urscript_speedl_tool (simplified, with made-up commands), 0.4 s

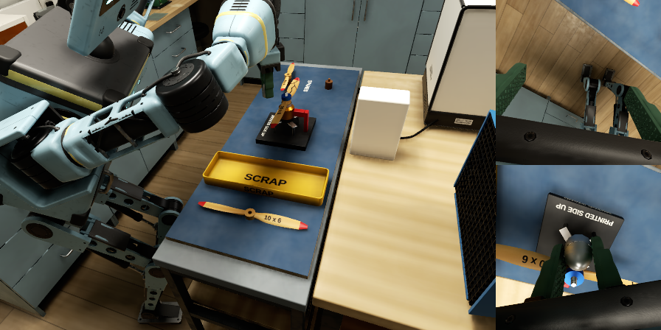R 14 427 764, 1 100 0, -20 1 98, 29. L -41 304 1051, 0 100 0, 2 0 -100, 110. Base. Camera 577, -6 67 74, 100 9 0

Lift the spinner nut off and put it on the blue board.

right: speedl(in_tool([0.103, 0.033, 0.141, 0.01, 0.02, 1.43]), a=5)
right: rq_move(255)
left: speedl(in_tool([0.000, 0.000, 0.000, 0.00, 0.00, 0.00]), a=5)
left: rq_move(0)
set_base([0.000, 0.000, 0.000])
